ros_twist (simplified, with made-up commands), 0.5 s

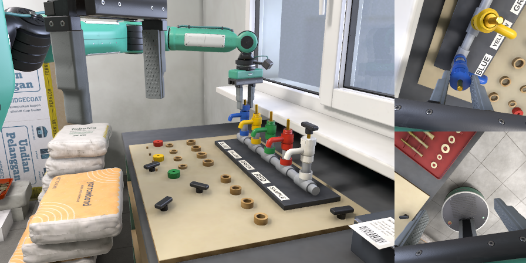R 557 -39 344, 0 0 -100, 0 -100 0, 110. L 437 788 163, 0 0 -100, -59 -81 0, 33. Base. Camera 760 -305 403, -40 87 -28, 91 41 -2

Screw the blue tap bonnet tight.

right_twist: {linear: {x: 0.000, y: 0.000, z: 0.000}, angular: {x: 0.00, y: 0.00, z: 0.00}}
right_gripper: {position: 0.110}
left_twist: {linear: {x: 0.001, y: 0.000, z: -0.001}, angular: {x: 0.00, y: -0.01, z: -2.22}}
left_gripper: {position: 0.029}
cmd_vel: {linear: {x: 0.000, y: 0.000}, angular: {z: 0.000}}
